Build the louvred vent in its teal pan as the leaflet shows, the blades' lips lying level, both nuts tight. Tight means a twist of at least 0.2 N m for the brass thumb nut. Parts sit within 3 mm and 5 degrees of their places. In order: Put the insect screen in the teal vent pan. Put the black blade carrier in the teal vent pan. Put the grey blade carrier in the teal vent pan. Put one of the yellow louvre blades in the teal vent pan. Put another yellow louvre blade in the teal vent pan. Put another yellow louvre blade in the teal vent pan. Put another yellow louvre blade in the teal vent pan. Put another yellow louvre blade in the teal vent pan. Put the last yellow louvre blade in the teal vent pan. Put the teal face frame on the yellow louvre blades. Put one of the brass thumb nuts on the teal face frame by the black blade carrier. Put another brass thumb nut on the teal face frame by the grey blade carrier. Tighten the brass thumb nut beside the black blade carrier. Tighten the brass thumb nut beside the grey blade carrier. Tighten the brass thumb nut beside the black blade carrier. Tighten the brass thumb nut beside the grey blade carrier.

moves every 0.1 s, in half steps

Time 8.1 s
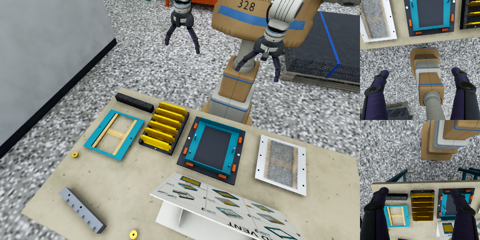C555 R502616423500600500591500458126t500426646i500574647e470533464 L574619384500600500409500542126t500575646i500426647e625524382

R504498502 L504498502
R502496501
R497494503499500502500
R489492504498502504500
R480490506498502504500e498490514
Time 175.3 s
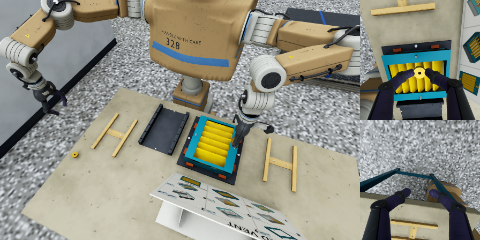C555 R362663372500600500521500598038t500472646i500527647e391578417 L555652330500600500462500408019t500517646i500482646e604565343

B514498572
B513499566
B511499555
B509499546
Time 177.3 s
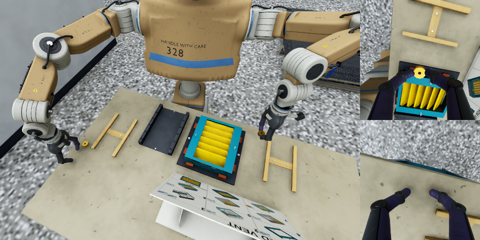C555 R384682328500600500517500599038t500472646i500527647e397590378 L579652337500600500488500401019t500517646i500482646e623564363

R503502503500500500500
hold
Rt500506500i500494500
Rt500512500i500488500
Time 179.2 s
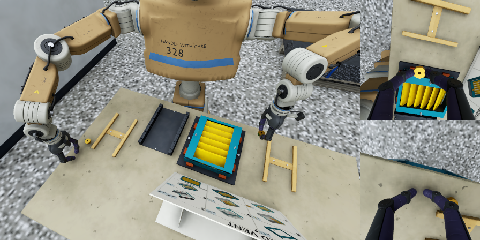C555 R384683328500600500517500599012t500485646i500514647e397591377 L579652337500600500488500401019t500517646i500482646e623564363

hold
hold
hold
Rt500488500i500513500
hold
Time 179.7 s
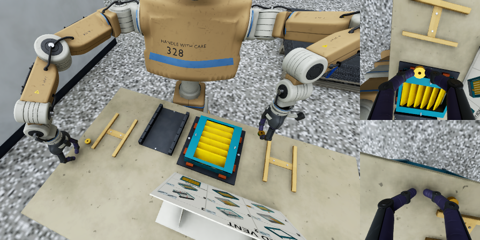C555 R384683328500600500517500599017t500483646i500516647e398591377 L579652337500600500488500401019t500517646i500482646e623564363

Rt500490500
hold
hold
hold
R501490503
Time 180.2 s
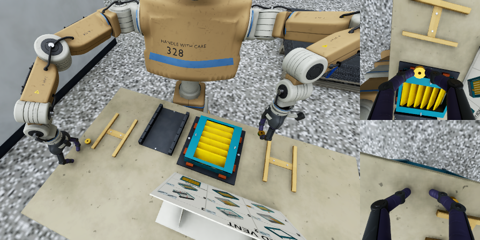C555 R384683328500600500517500599037t500473646i500527647e398591377 L579652337500600500488500401019t500517646i500482646e623564363

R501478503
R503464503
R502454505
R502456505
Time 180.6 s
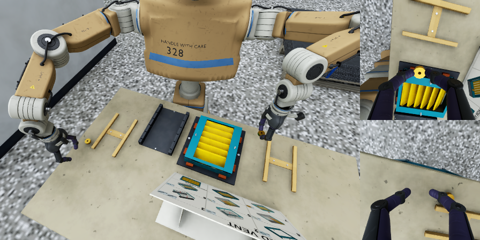C555 R384677328500600500517500599037t500473646i500527647e396587378 L579652337500600500488500401019t500517646i500482646e623564363

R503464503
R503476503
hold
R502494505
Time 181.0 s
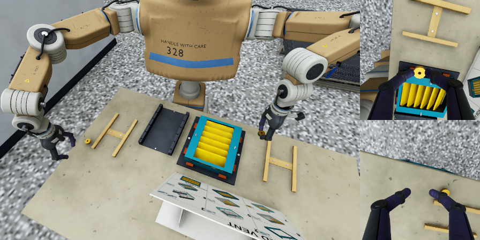C555 R384672328500600500517500599037t500473646i500527647e396584378 L579652337500600500488500401019t500517646i500482646e623564363

hold
hold
R503480503
R506464507
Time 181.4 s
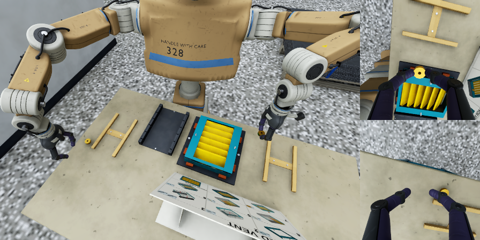C555 R384670328500600500517500599037t500473646i500527647e396583379 L579652337500600500488500401019t500517646i500482646e623565363

R518450519500494500500
R532448532500486500500
R552466550500476500500
R562494561502472501500
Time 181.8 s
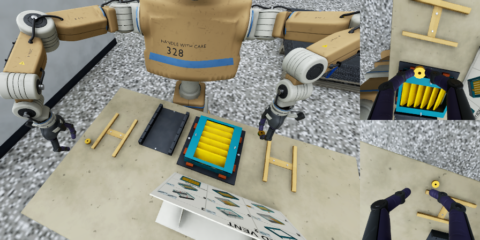C555 R390662334500600499507501600037t500473646i500527647e390576386 L579652337500600500488500401019t500517646i500482646e623564363

R549526551502478501500
R531550529501486498500
R514550513
R504536506501498498500
